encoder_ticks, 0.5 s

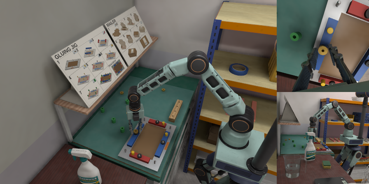R joints 2 39 19 92 -15 51 -102, 561 100 79, 1 0 -100, -83 -55 -1, 35. Torso joints 367. Base. Camera 186 829 1010, 34 -71 -62, -91 -41 -3
2075,2490,2259,3096,1876,2628,892,35,367,0,0,2048

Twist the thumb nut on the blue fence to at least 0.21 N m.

2023,2482,2188,3094,1931,2624,1153,0,367,0,0,2048
